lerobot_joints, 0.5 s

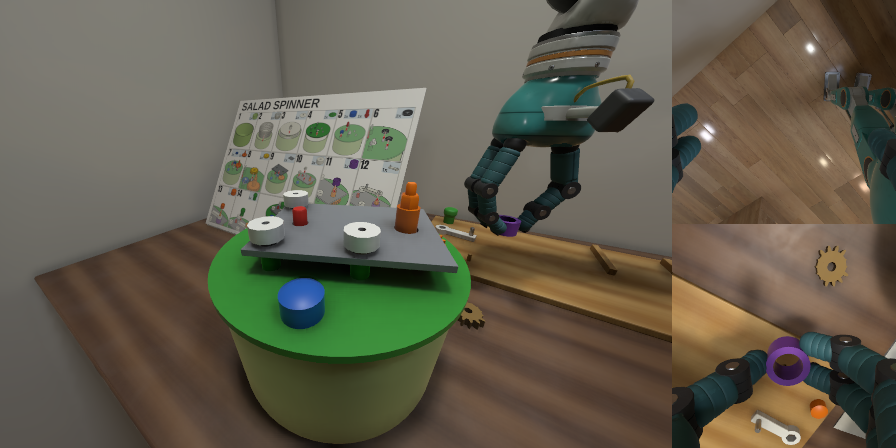R joints 68 88 -57 123 95 -84 -17, 371 -312 108, 0 2 -100, 36 93 1, 19, tips 0 -18 145, 12 18 146, -12 19 146. L joints 90 128 -55 127 -56 101 -63, 233 419 302, 1 0 -100, -1 -100 0, 112, tips 0 65 146, 12 -64 147, -12 -64 147. Torso joints 478. Base. Head -18 24. Camera 196 -29 216, 87 -28 -41, -31 -95 0
{"right_j1.pos": 68.1, "right_j2.pos": 87.6, "right_j3.pos": -56.8, "right_j4.pos": 122.8, "right_j5.pos": 94.7, "right_j6.pos": -84.4, "right_j7.pos": -16.9, "right_grip.pos": 15, "right_thumb_x.pos": 0.0, "right_thumb_y.pos": -17.8, "right_thumb_z.pos": 144.8, "right_index_x.pos": 11.5, "right_index_y.pos": 18.2, "right_index_z.pos": 145.9, "right_middle_x.pos": -11.5, "right_middle_y.pos": 18.8, "right_middle_z.pos": 146.4, "left_j1.pos": 90.2, "left_j2.pos": 127.6, "left_j3.pos": -55.5, "left_j4.pos": 126.6, "left_j5.pos": -55.8, "left_j6.pos": 100.9, "left_j7.pos": -63.3, "left_grip.pos": 89, "left_thumb_x.pos": 0.0, "left_thumb_y.pos": 65.5, "left_thumb_z.pos": 145.8, "left_index_x.pos": 11.5, "left_index_y.pos": -63.9, "left_index_z.pos": 146.9, "left_middle_x.pos": -11.5, "left_middle_y.pos": -64.1, "left_middle_z.pos": 146.8, "t1.pos": 477.9, "forward.pos": 0.0, "left.pos": 0.0, "turn_left.pos": 0.0, "pan.pos": -18.1, "tilt.pos": 24.1}

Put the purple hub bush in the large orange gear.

{"right_j1.pos": 82.8, "right_j2.pos": 75.7, "right_j3.pos": -54.8, "right_j4.pos": 127.0, "right_j5.pos": 102.6, "right_j6.pos": -95.3, "right_j7.pos": -5.8, "right_grip.pos": 3, "right_thumb_x.pos": 0.0, "right_thumb_y.pos": -7.8, "right_thumb_z.pos": 141.8, "right_index_x.pos": 11.5, "right_index_y.pos": 11.2, "right_index_z.pos": 144.0, "right_middle_x.pos": -11.5, "right_middle_y.pos": 10.8, "right_middle_z.pos": 144.4, "left_j1.pos": 90.2, "left_j2.pos": 127.6, "left_j3.pos": -55.5, "left_j4.pos": 126.7, "left_j5.pos": -55.8, "left_j6.pos": 100.9, "left_j7.pos": -63.3, "left_grip.pos": 89, "left_thumb_x.pos": 0.0, "left_thumb_y.pos": 66.4, "left_thumb_z.pos": 146.0, "left_index_x.pos": 11.5, "left_index_y.pos": -64.3, "left_index_z.pos": 147.1, "left_middle_x.pos": -11.5, "left_middle_y.pos": -64.5, "left_middle_z.pos": 146.9, "t1.pos": 478.0, "forward.pos": 0.0, "left.pos": 0.0, "turn_left.pos": 0.0, "pan.pos": -18.0, "tilt.pos": 24.1}
